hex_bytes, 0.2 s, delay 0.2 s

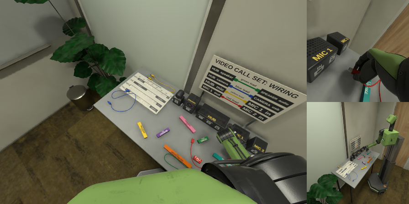R 471 800 154, 13 99 4, 80 -8 -60, 12, tips 15 33 124, 24 60 125, 6 60 125, -11 43 55. Base. Head -9 57. Camera 845, 0 84 54, 100 0 0

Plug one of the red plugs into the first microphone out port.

8047FC804800800800FF8800800800800800800800800800800800800800800800800800
